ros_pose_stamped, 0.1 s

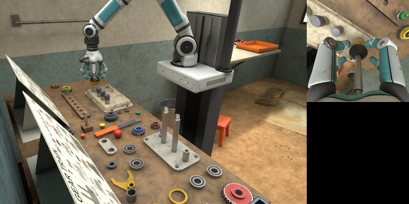R 475 -280 123, 0 0 -100, -38 -93 0, 67, tips 0 -41 147, 39 -13 146, 25 34 147, -24 33 146, -40 -13 147. Base. Camera 892 885 572, -52 -73 -45, -82 57 4
pose: {position: {x: 0.4751, y: -0.2801, z: 0.1233}, orientation: {x: -0.981, y: 0.192, z: -0.002, w: 0.000}}
gripper: {position: 0.0673}
thumb: {thumb_x: 0.0000, thumb_y: -0.0412, thumb_z: 0.1470}
index: {index_x: 0.0392, index_y: -0.0128, index_z: 0.1465}
middle: {middle_x: 0.0249, middle_y: 0.0342, middle_z: 0.1469}
ring: {ring_x: -0.0244, ring_y: 0.0335, ring_z: 0.1463}
little: {little_x: -0.0397, little_y: -0.0130, little_z: 0.1465}
base: {forward: 0.0000, left: 0.0000, turn_left: 0.000}

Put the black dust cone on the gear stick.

pose: {position: {x: 0.4750, y: -0.2800, z: 0.1229}, orientation: {x: -0.981, y: 0.192, z: -0.002, w: 0.000}}
gripper: {position: 0.0679}
thumb: {thumb_x: 0.0000, thumb_y: -0.0414, thumb_z: 0.1471}
index: {index_x: 0.0390, index_y: -0.0128, index_z: 0.1465}
middle: {middle_x: 0.0250, middle_y: 0.0340, middle_z: 0.1470}
ring: {ring_x: -0.0240, ring_y: 0.0333, ring_z: 0.1462}
little: {little_x: -0.0399, little_y: -0.0125, little_z: 0.1468}
base: {forward: 0.0000, left: 0.0001, turn_left: 0.000}
